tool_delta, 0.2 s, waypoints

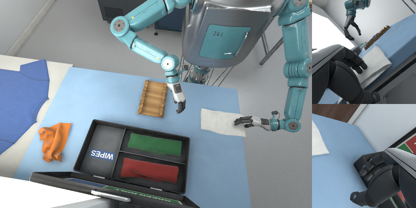R 134 715 368, 4 99 -13, 29 -14 -95, 39, tips 15 20 124, 21 74 126, 4 74 126. L 508 840 317, -56 83 7, 82 56 -11, 56, tips 15 -11 124, 21 -82 125, 4 -83 125. Base. Camera 1683, 3 89 46, 100 -3 0

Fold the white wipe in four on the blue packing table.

R500500500500500501501t500500500i500500500m500500500 L500499501499500499499t500499500i500500501m500500500 B500500500
